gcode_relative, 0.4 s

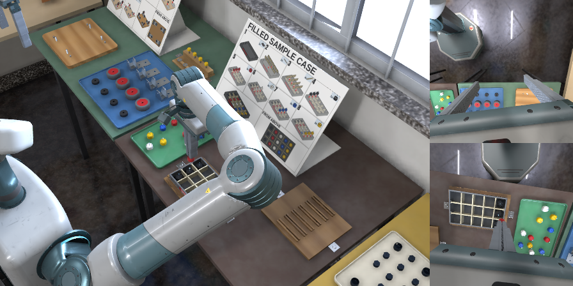R 517 -89 82, 0 1 -100, 14 99 1, 2. L 352 504 276, 0 0 -100, 0 100 0, 128. Base. Camera -54 -776 1093, 47 49 -74, 71 -70 -1

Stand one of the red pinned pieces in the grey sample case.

T1 G91 G1 X8.8 Y-29.2 Z-15.2 A0.0 B0.0 C0.0 S0.0
T2 G91 G1 X0.1 Y-0.3 Z0.1
